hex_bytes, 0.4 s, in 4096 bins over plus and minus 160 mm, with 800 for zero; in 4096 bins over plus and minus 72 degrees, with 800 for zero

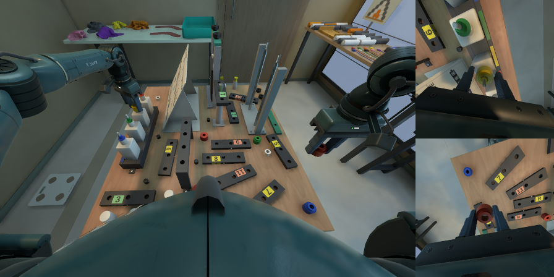R 300 316 229, 0 100 1, -100 0 -1, 35. L -322 401 521, 1 100 -1, -85 1 53, 46. Base. Head 0 50. Camera 547, 0 77 64, 100 0 0

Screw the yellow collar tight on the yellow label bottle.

800800800800800800FFF7F97FD8017F87FEB16FFE800800800800800
